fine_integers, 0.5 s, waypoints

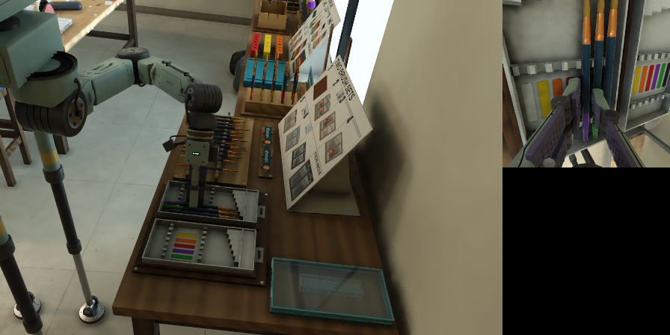R 542 -19 836, 0 -44 -90, 0 -90 44, 13. Base. Camera 661 -756 1517, 1 79 -61, 99 6 10
54212,-1870,83604,26862,32,-6,1259,0,0,0

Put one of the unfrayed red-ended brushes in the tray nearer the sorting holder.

54205,-1258,85327,26890,16,4,957,0,2,0
